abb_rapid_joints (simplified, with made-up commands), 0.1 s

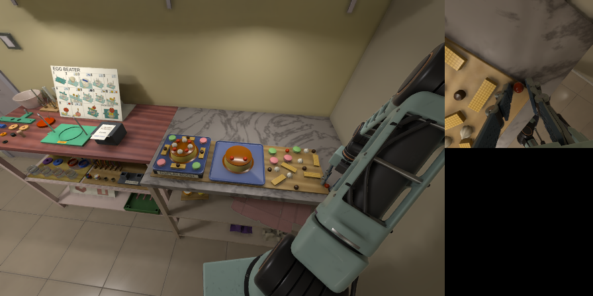R joints 52 42 5 101 -6 37 11, 366 -371 35, -1 1 -100, -81 -59 0, 29. Torso joints 377. Base. Camera 0 127 694, 69 -7 -72, -10 -99 0
MoveAbsJ [52.0,42.3,5.4,101.2,-6.0,37.3,11.0], v10, fine, tool0;
g_MoveTo 29.3;
Set_torso [377.1];
Set_base [0.0,0.0,0.0];

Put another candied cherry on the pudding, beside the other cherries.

MoveAbsJ [51.9,42.5,5.4,101.3,-6.0,36.9,11.1], v30, fine, tool0;
Set_base [0.1,0.1,0.0];
